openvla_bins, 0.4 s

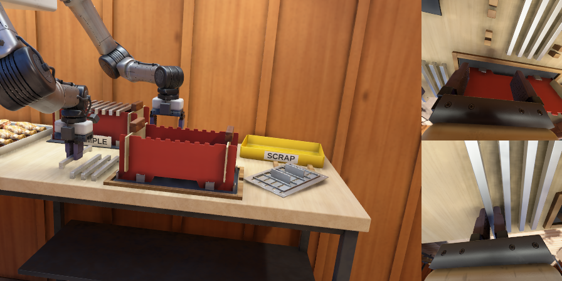R -408 42 1068, -7 97 25, 99 10 -9, 11. L -147 -39 1197, -7 97 25, 99 9 -9, 81. Base. Camera 1219, 7 -97 -25

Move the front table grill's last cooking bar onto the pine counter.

127 137 130 128 128 128 18 128 128 128 128 128 128 221 128 128 128
